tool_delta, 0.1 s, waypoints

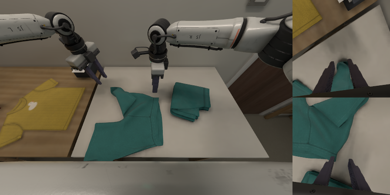R 44 402 357, 1 100 0, -1 0 100, 41. L -239 387 400, 16 99 5, 40 -11 91, 39. Base. Head 0 54. Camera 1291, 0 81 58, 100 0 0

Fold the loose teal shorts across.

R499498504500500500499 L499495502498495513500 B500500500 E504498
